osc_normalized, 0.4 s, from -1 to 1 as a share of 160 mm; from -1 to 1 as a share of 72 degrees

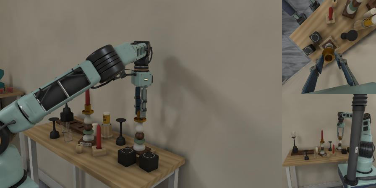R 617 -12 203, -1 -1 -100, 39 92 -1, 43. Base. Camera -158 -708 517, 73 65 -22, 67 -74 3

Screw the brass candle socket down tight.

[0.002, 0.001, -0.001, 0.002, -0.003, 0.003, 0.96, 0.000, 0.000, 0.000]
